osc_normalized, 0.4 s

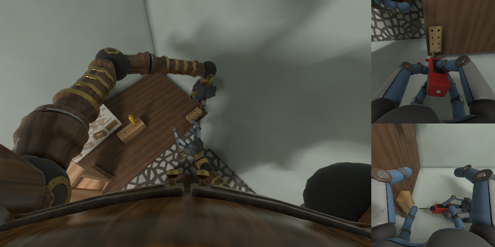R 482 16 168, 89 45 0, 32 -63 71, 144, tips 0 -82 179, 81 0 179, 0 81 179, -82 0 179. L 668 -97 233, 9 -1 -100, 6 100 -1, 31, tips 0 25 176, 15 -12 173, -21 -25 176, -34 13 179. Base. Camera 97 0 1077, 42 1 -91, 2 -100 0

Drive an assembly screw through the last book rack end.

[0.000, 0.000, 0.000, 0.000, 0.000, 0.000, -0.47, 0.000, 0.000, 0.000, 0.000, 0.000, 0.000, 0.000, 0.000, 0.000, 0.000, 0.000, 0.000, 0.013, 0.003, -0.055, 0.000, 0.000, 0.000, 0.84, 0.000, 0.000, 0.000, 0.000, 0.000, 0.000, 0.000, 0.000, 0.000, 0.000, 0.000, 0.000, 0.000, 0.000, 0.000]
